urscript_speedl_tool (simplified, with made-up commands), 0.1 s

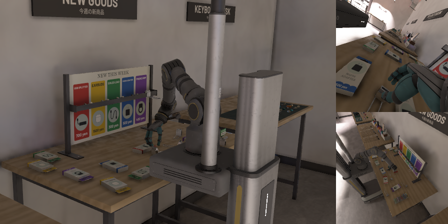R -43 568 1793, 8 96 -26, -78 -10 -62, 29, tips 12 18 105, 18 60 106, 4 60 106. Base. Camera 622, 1 22 97, 100 -3 0

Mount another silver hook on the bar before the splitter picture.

speedl(in_tool([-0.019, -0.007, 0.069, 0.00, 0.00, 0.00]), a=5)
rq_move(163)
set_thumb([0.000, 0.000, 0.000])
set_index([0.000, 0.000, 0.000])
set_middle([0.000, 0.000, 0.000])
set_base([0.000, 0.000, 0.00])
